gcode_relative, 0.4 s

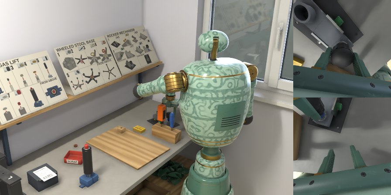R 364 -63 94, 35 36 -86, 71 -71 0, 40. L 427 75 92, 0 0 -100, -66 -75 0, 53. Base. Camera -1556 1062 1164, 85 -35 -39, -38 -93 0

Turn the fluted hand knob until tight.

T2 G91 G1 X0.0 Y0.0 Z0.0 A0.2 B-0.2 C-37.0 S40.2
